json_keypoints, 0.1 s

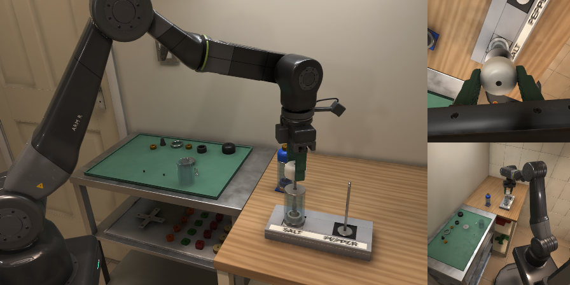R 660 37 176, -1 0 -100, -8 -100 0, 48. Base. Camera 364 -651 603, 14 89 -43, 98 -19 -7
{"arm": {"points": [660.6, 37.0, 296.1, 662.5, 71.3, 176.2, 657.1, 3.1, 176.1]}, "base": [0.0, 0.0, 0.000]}

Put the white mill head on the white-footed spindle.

{"arm": {"points": [660.7, 37.0, 294.1, 662.3, 66.5, 174.1, 657.7, 8.0, 174.0]}, "base": [-0.1, 0.0, 0.000]}
